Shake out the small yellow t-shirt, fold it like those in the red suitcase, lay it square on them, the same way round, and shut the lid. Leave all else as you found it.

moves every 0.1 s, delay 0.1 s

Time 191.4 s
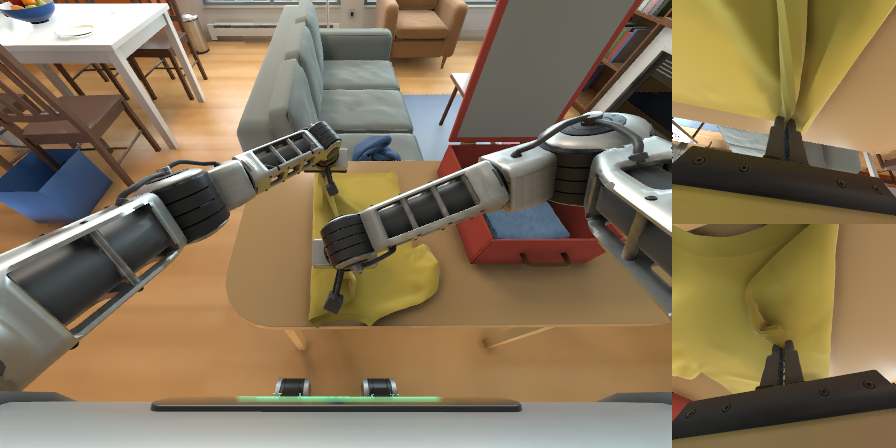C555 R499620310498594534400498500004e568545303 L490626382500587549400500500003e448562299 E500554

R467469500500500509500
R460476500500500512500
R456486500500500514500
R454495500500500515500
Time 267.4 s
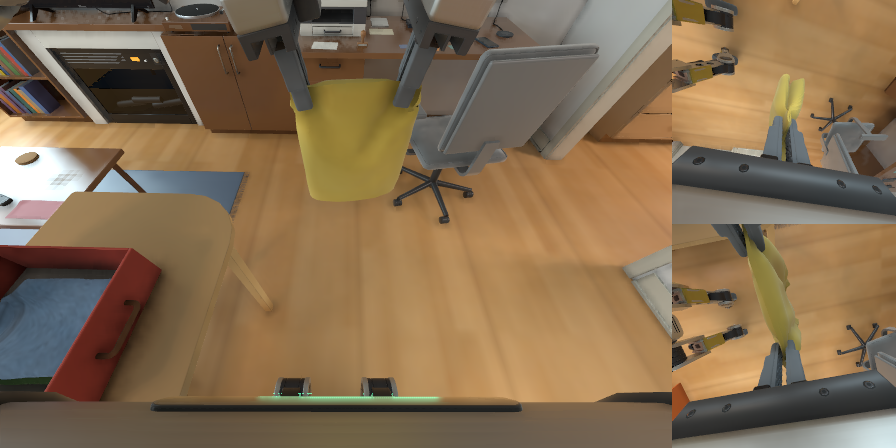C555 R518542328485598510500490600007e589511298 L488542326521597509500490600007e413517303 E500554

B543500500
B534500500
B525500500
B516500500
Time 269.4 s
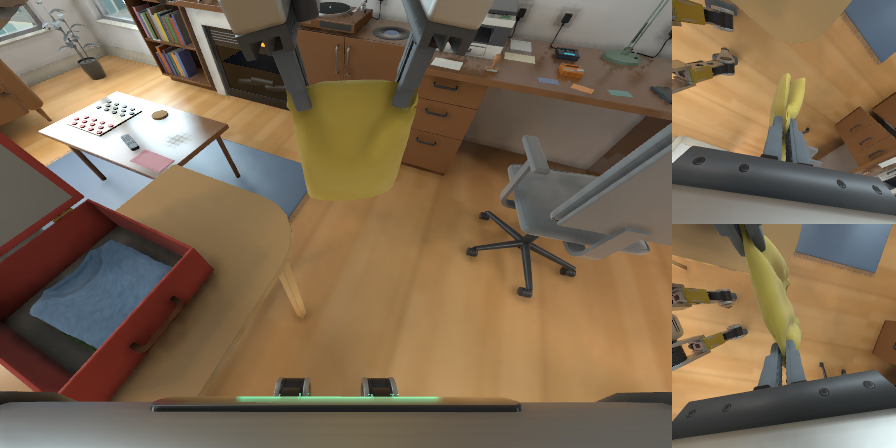C555 R518543328485598510499490600007e587511298 L487542326521597509500490600007e410517298 E500554

B510501581
B510501582
B510500583
B510500584
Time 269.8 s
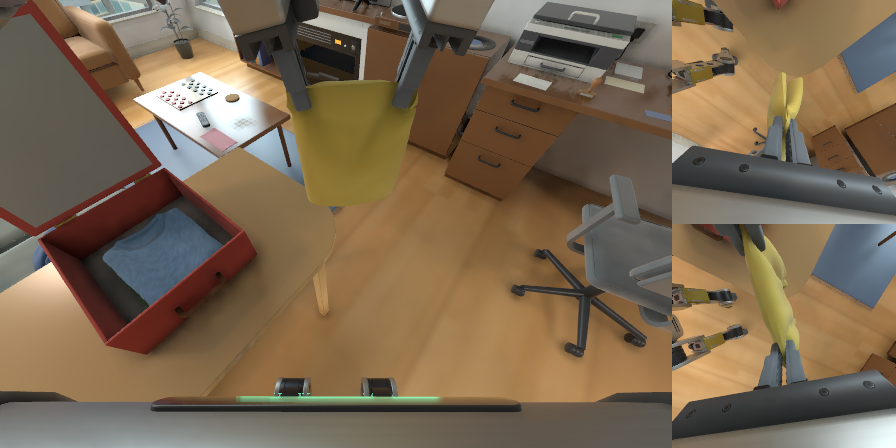C555 R518543328485598510499490600007e587511299 L487542326521597509500490600007e410517298 E500554

L500500500500499501500 B510501584
B511501583
B511501581
B510501579
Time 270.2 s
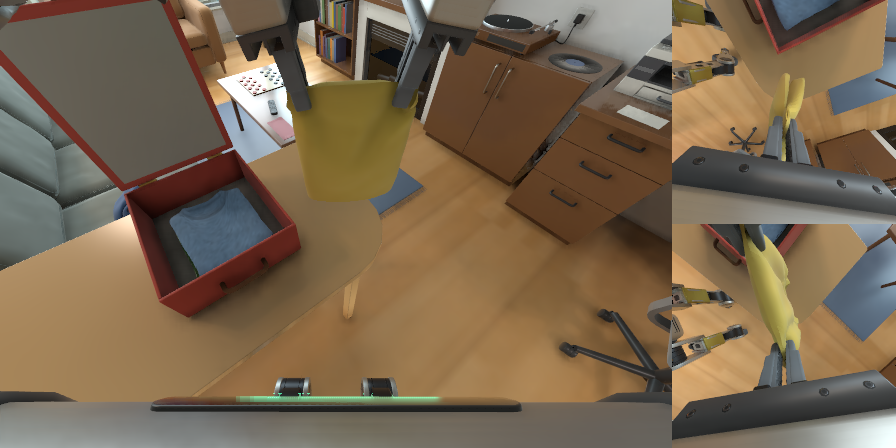C555 R518543328485598510499490600007e587511299 L487543326520597510500490600007e410517298 E500554

B509501577
B509500574
B509500571
B508500567
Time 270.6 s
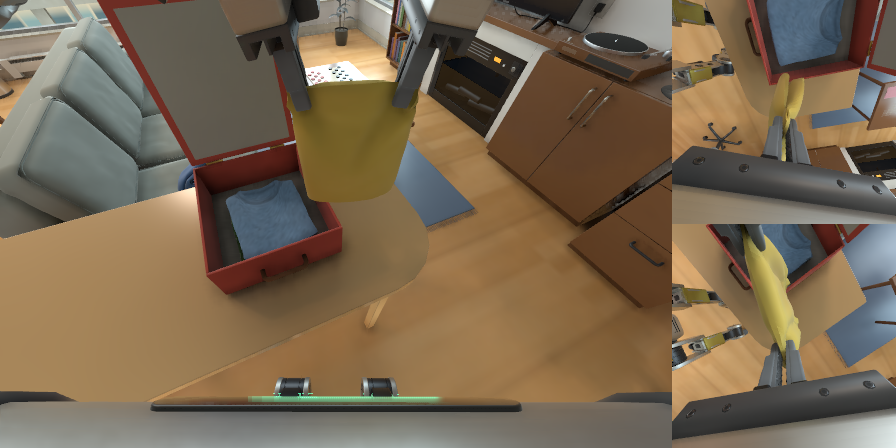C555 R518543328485598510499490600007e587511298 L487542326520597510500490600007e411517298 E500554

B508501562
B507501557
B506500551
L501500500 B506500546
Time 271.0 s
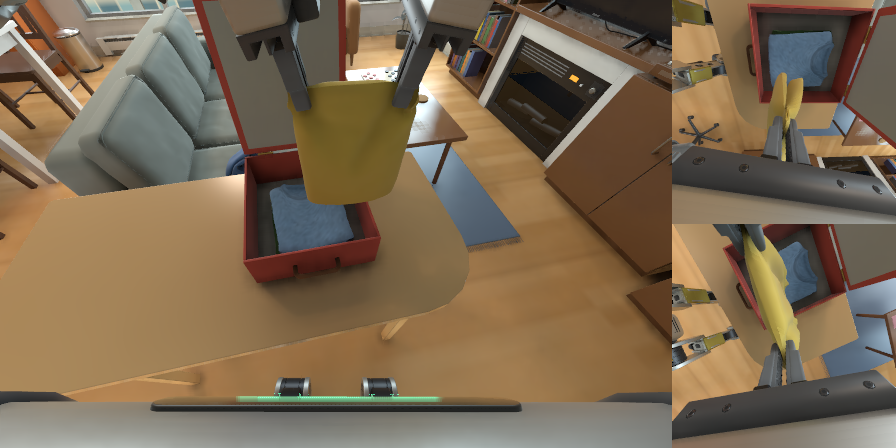C555 R518543328485598510499490600007e588511297 L487543326520597510500490600007e411517299 E500554

L501499499500500500500 B505500540
L500500500 B504500534
L500500500 B503500527
B503500520
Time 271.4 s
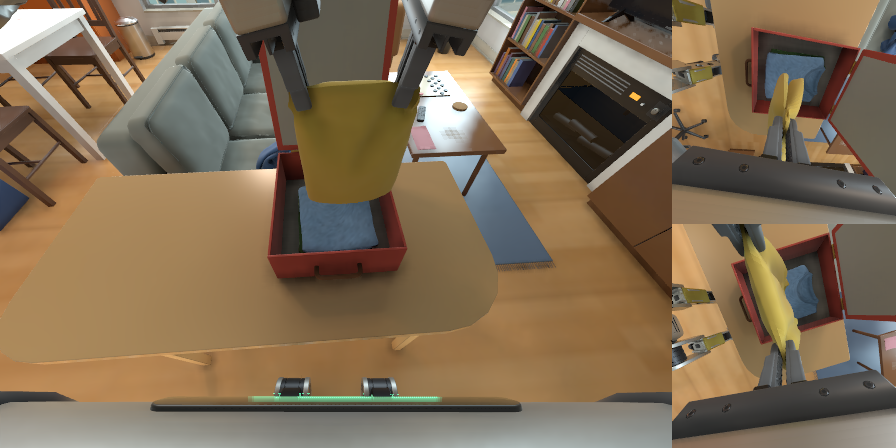C555 R518543328485598510499490600007e589511296 L487542326520597509500490600007e412517300 E500554

R501500500 L501500500 B502500513
R502500500 L501500500 B501500506
hold
hold
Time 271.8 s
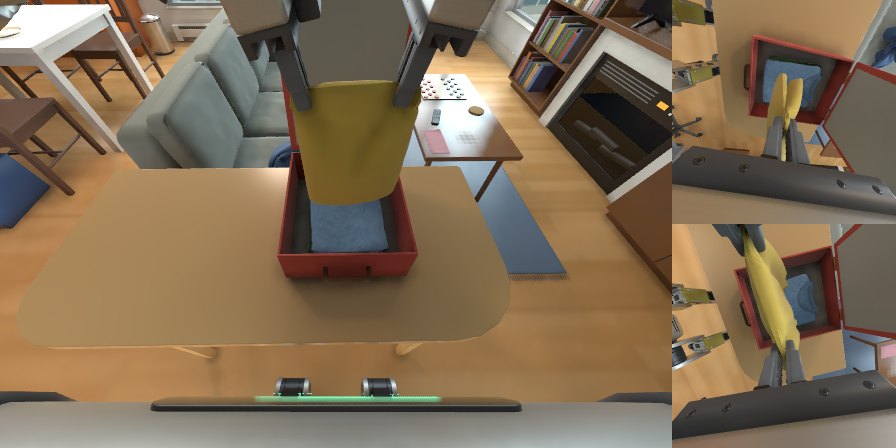C555 R518543328485598510499490600007e590511295 L487542326520597509500490600007e413517300 E500554

hold
hold
hold
hold
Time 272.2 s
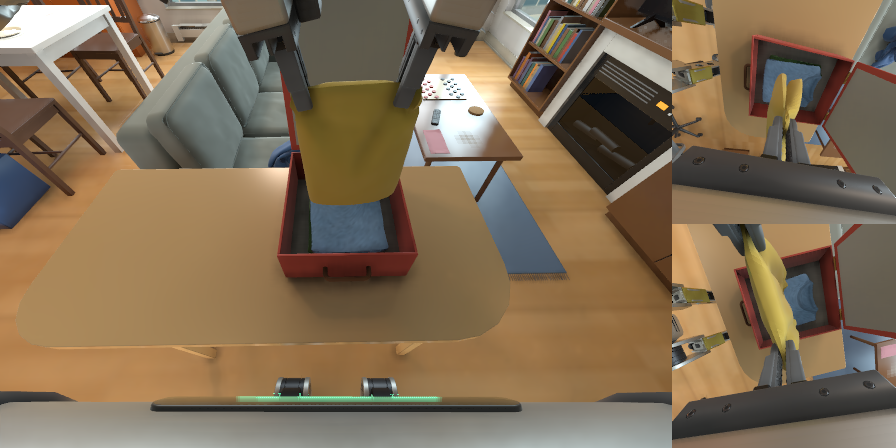C555 R518543328485598510499490600007e590511295 L487542326520597509500490600007e413517300 E500554

hold
hold
hold
hold
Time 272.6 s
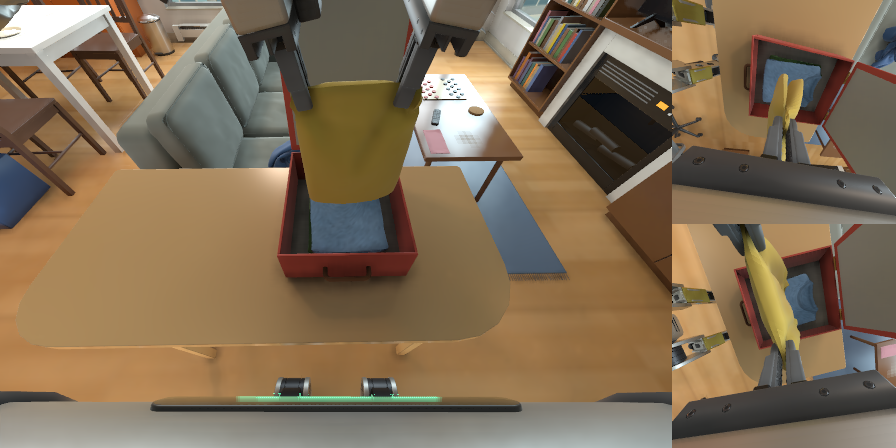C555 R518543328485598510499490600007e590511295 L487542326520597510500490600007e413517300 E500554

hold
hold
hold
hold
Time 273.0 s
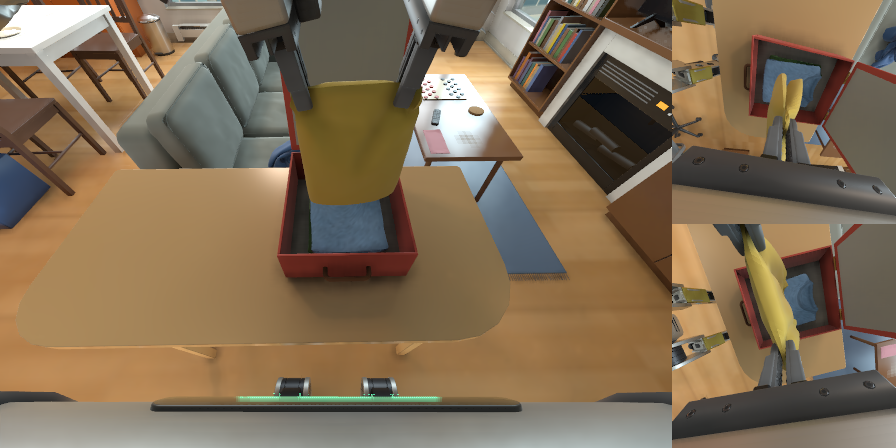C555 R518543328485598510499490600007e590511295 L487542326520597510500490600007e413517300 E500554

hold
hold
hold
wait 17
R500503513504500500500 L500503513504500500500
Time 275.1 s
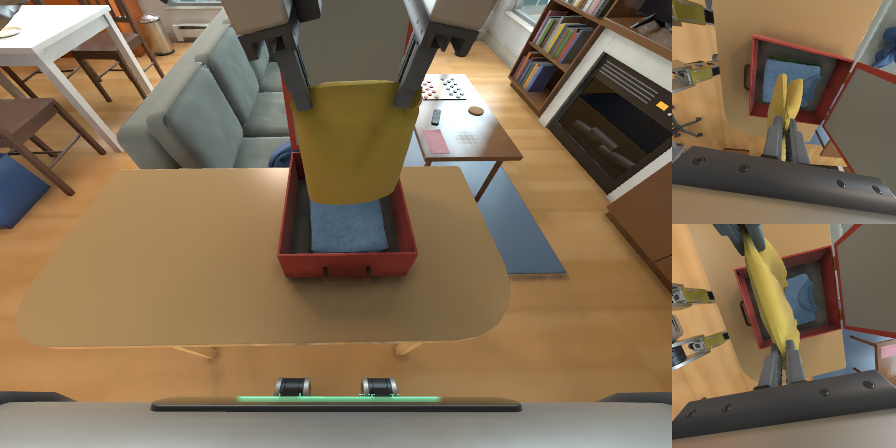C555 R518543328485598510499490600007e590511295 L487542326520597510500490600007e413517300 E500554

R500506526508500500500 L500506527508500500500
R500507532509499500500 L500507533509500500500
R500506532510499500500 L500507532510500500500
R500506531510500500500 L500506531510500500500
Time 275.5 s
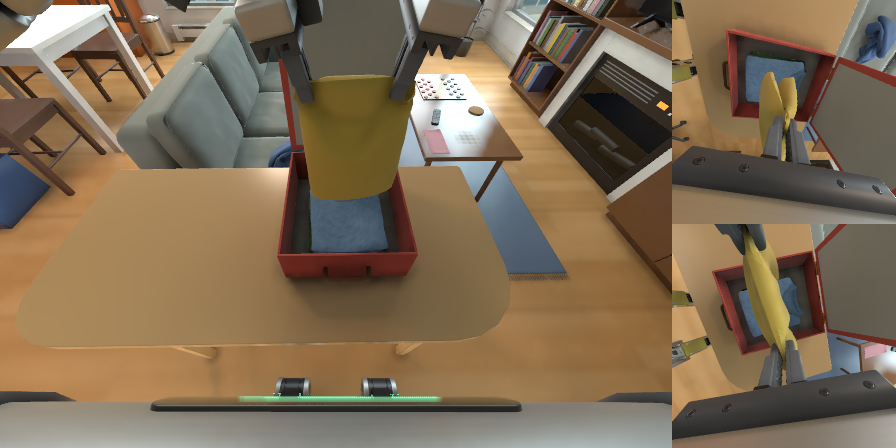C555 R518545340484596522499477597007e588513296 L487545338520595522500478597007e414519301 E500554

R500507530509500500500 L500506530510499500500
R500510528508500500500 L500510528509499500500
R499512525507500500500 L499513525507500500500
R499514523507500500500 L499513523506500500500
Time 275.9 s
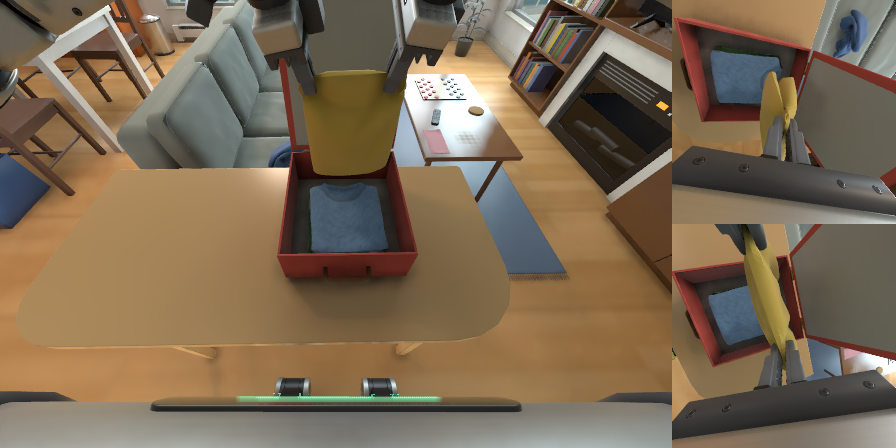C555 R518549353485593533499466594007e586515298 L487549351520592534500466594007e415521302 E500554

R499514522507500500500 L499514522506500499500
R499514522506500501500 L499514522506500499500
R499514523506500500500 L498514523506500500500e500504500
R499514523506500500500 L499514523506500500500
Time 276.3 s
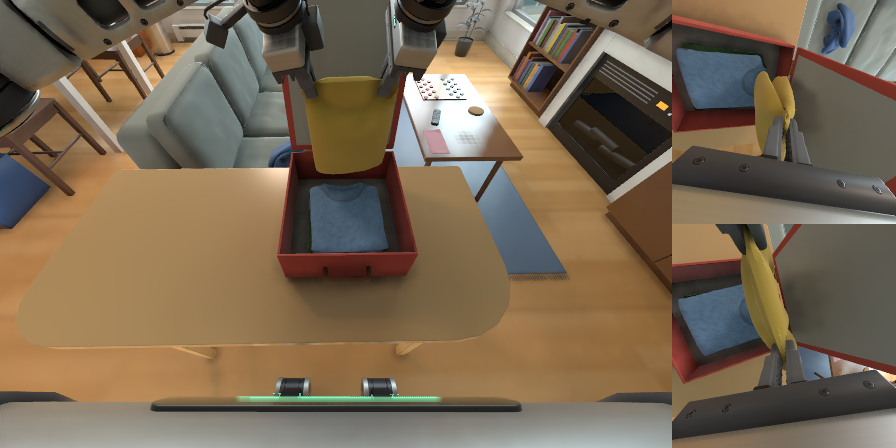C555 R518556364484589543499457590007e585519299 L487556362520588542500457590007e415524302 E500554

R499513521506500500500 L499513521506500500500
R499512515 L499512515504500500500
R499512508503500500500 L499511508503500500500
R500511504 L500511504
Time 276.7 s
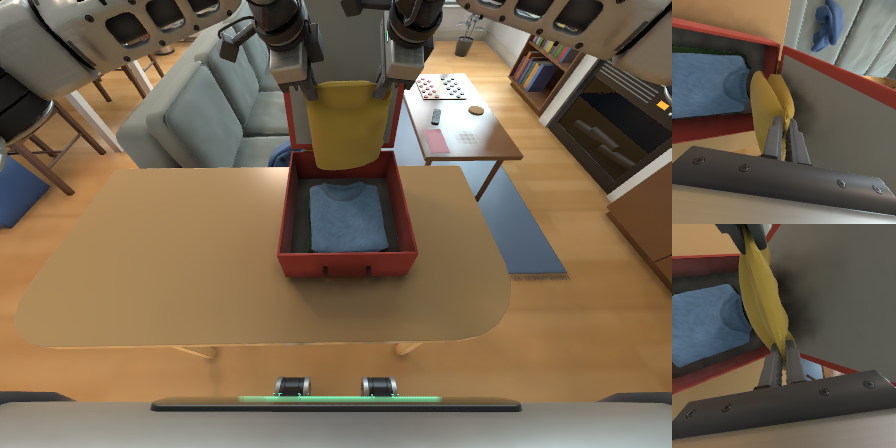C555 R517561369484587547499453588007e583522300 L486561367521586547500452588007e416527302 E500554

R500511504502500500500 L500512504502500500500
R500511505502500500500 L500511505502500500500
R500511504502500500500 L499510504502500500500
R500506502 L500506502
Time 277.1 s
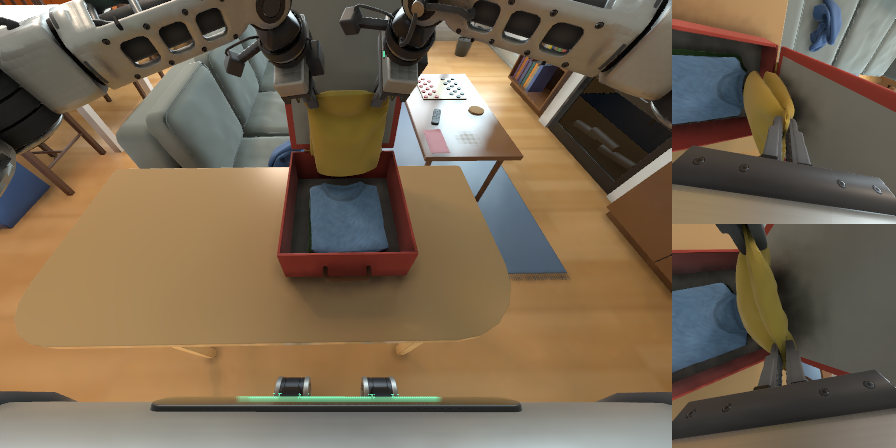C555 R517566371484586549499450587007e583525301 L486566369521585549500450587007e416530302 E500554

L500502501
L500500500
R500500500
hold
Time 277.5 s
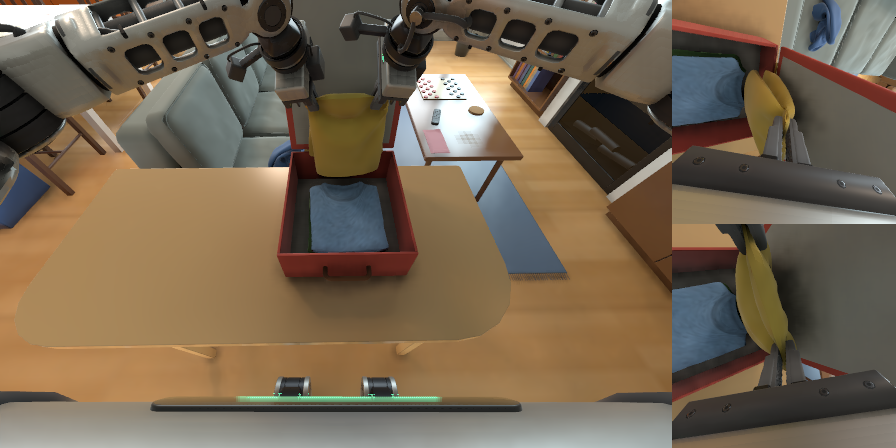C555 R517566371484586549499450587007e583525301 L486566369521585549500450587007e416530302 E500554

hold
hold
hold
hold
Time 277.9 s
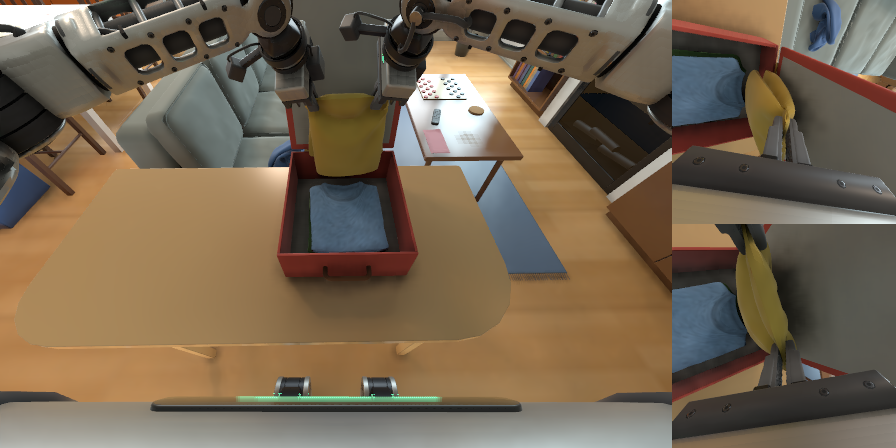C555 R517566371484586549499450587007e583525301 L486566369521585549500450587007e416530302 E500554

hold
hold
hold
hold
hold
